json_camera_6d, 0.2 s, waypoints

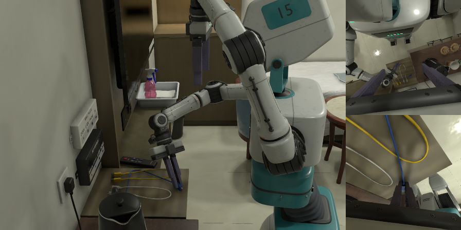R 19 272 1546, 30 95 -6, 86 -24 45, 11. L 90 -130 1235, 4 91 42, -23 42 -88, 128. Base. Camera 909, -4 -91 -42
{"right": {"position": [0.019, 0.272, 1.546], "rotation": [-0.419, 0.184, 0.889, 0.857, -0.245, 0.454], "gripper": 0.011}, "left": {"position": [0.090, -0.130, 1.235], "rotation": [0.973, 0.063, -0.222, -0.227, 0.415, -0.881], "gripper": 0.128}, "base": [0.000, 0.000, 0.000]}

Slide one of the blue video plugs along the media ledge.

{"right": {"position": [0.019, 0.271, 1.546], "rotation": [-0.418, 0.184, 0.890, 0.857, -0.245, 0.454], "gripper": 0.026}, "left": {"position": [0.090, -0.130, 1.235], "rotation": [0.973, 0.063, -0.222, -0.228, 0.416, -0.881], "gripper": 0.128}, "base": [0.000, 0.000, 0.000]}
